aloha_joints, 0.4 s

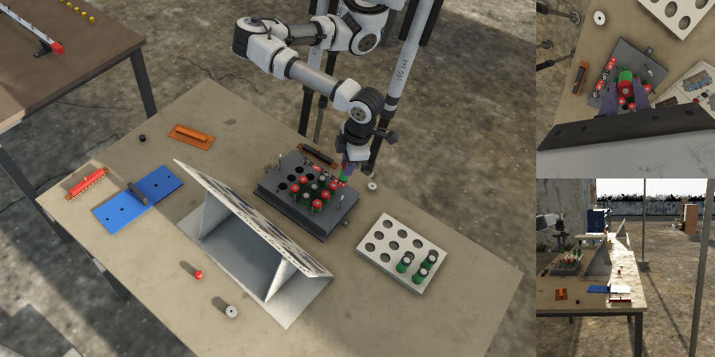R joints 45 102 -82 121 -76 91 -43, 632 118 970, 1 0 -100, 87 50 1, 25. Torso joints 623. Base. Camera 1340 180 1839, -54 -22 -81, -42 91 3
[0.786, 1.777, -1.436, 2.107, -1.334, 1.580, -0.758, 0.23, 0.623, 0.000, 0.000, 0.000]

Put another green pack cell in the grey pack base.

[1.053, 1.713, -1.472, 2.237, -1.405, 1.564, -0.905, 0.00, 0.623, 0.000, 0.000, 0.000]
